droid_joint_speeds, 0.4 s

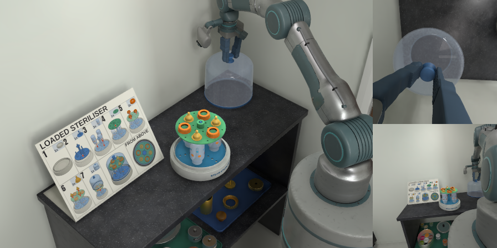R joints 29 57 55 0 68 -9, 666 -357 1004, 0 0 -100, 34 94 0, 29. Torso joints 246. Base. Camera -221 1066 2101, 46 -60 -65, -80 -60 -1

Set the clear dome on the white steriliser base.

[-0.02, -0.14, 0.03, 0.00, 0.11, 0.02, 0.77, 0.000, 0.000, 0.000, 0.000]
